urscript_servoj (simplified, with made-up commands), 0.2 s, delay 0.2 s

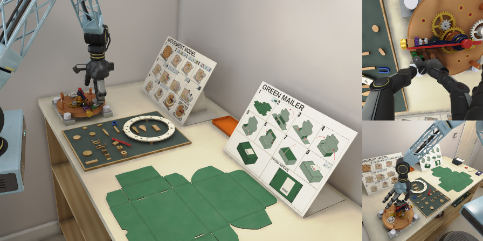R joints -32 37 25 107 -21 40 -25, 458 511 87, -1 4 -100, -7 100 4, 24, tips 0 -25 176, 30 124 157, 0 23 178, -30 125 157. Torso joints 524. Base. Camera 290 -1028 804, 29 83 -47, 95 -31 5
servoj([-0.5596, 0.6374, 0.4402, 1.8626, -0.3633, 0.6937, -0.4444])
rq_move(215)
set_thumb([0.000, -0.025, 0.176])
set_index([0.030, 0.124, 0.157])
set_middle([0.000, 0.023, 0.178])
set_ring([-0.030, 0.125, 0.157])
set_torso([0.524])
set_base([0.000, 0.000, 0.0000])

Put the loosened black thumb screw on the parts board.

servoj([-0.5511, 0.6410, 0.4435, 1.8728, -0.3611, 0.6675, -0.4498])
rq_move(216)
set_middle([0.000, 0.022, 0.178])
set_ring([-0.030, 0.124, 0.157])
set_base([0.000, 0.000, 0.0001])
